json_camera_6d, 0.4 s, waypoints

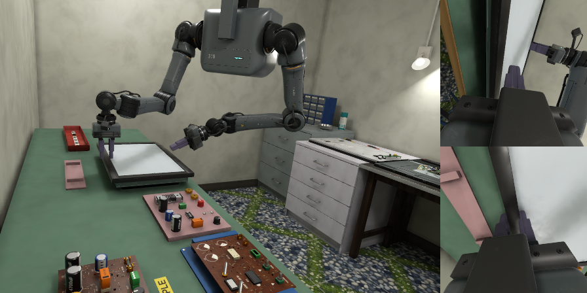R -435 32 1110, -10 96 24, 88 -3 48, 23. L -198 3 1230, -84 43 -34, -27 -87 -42, 0. Base. Camera 414, 11 -96 -24
{"right": {"position": [-0.435, 0.032, 1.110], "rotation": [-0.467, -0.261, 0.845, 0.879, -0.032, 0.475], "gripper": 0.023}, "left": {"position": [-0.198, 0.003, 1.230], "rotation": [0.471, 0.260, -0.843, -0.274, -0.865, -0.419], "gripper": 0.000}, "base": [0.000, 0.000, 0.000]}

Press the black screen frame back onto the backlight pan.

{"right": {"position": [-0.435, 0.031, 1.110], "rotation": [-0.467, -0.261, 0.845, 0.879, -0.032, 0.476], "gripper": 0.050}, "left": {"position": [-0.197, 0.002, 1.230], "rotation": [0.470, 0.258, -0.844, -0.276, -0.865, -0.419], "gripper": 0.030}, "base": [0.000, 0.000, 0.000]}
